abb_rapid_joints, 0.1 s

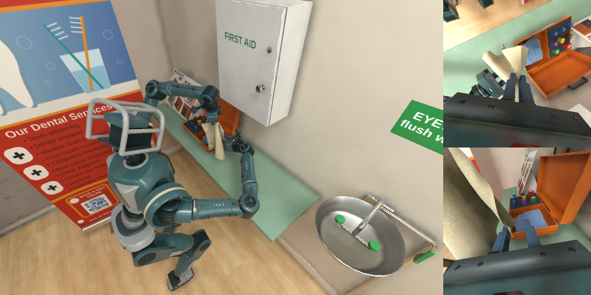R joints 76 31 -75 86 -41 44 -64, 509 54 157, -2 97 -25, 100 3 0, 29. L joints 138 7 -107 76 120 -104 26, 444 46 310, 19 28 -94, 53 77 34, 8. Torso joints 265. Base. Camera -4 -684 935, 41 60 -69, 81 -59 -4
T_ROB_R: MoveAbsJ [76.3,31.2,-75.5,86.3,-41.1,43.6,-64.2], vmax, fine, tool0;
T_ROB_R: g_MoveTo 29.3;
T_ROB_L: MoveAbsJ [138.3,7.2,-106.6,76.4,120.2,-103.9,26.4], vmax, fine, tool0;
T_ROB_L: g_MoveTo 8.4;
Set_torso [265.0];
Set_base [0.0,0.0,0.0];

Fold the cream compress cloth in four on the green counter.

T_ROB_L: g_MoveTo 4.6;
Set_base [-0.1,0.1,0.0];
